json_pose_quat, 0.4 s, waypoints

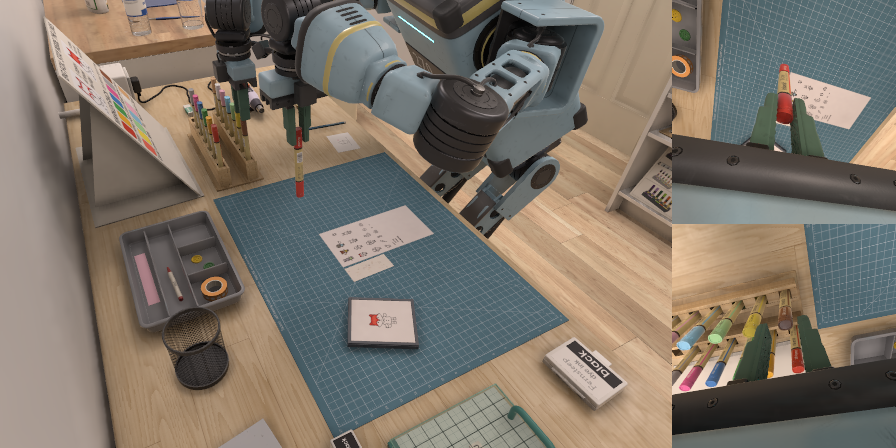R 556 -31 174, 0 0 -100, -15 99 0, 29. L 489 200 227, 0 0 -100, -97 -23 0, 15. Base. Camera 661 920 652, -25 -72 -65, -95 32 1
{"right": {"position": [0.556, -0.031, 0.174], "rotation": [0.002, -0.075, 0.997, -0.002], "gripper": 0.029}, "left": {"position": [0.489, 0.200, 0.227], "rotation": [0.000, -0.785, 0.619, -0.001], "gripper": 0.015}, "base": [0.000, 0.000, 0.000]}

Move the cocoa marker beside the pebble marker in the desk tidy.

{"right": {"position": [0.556, -0.030, 0.145], "rotation": [0.002, -0.075, 0.997, 0.000]}, "left": {"position": [0.489, 0.199, 0.227], "gripper": 0.000}}
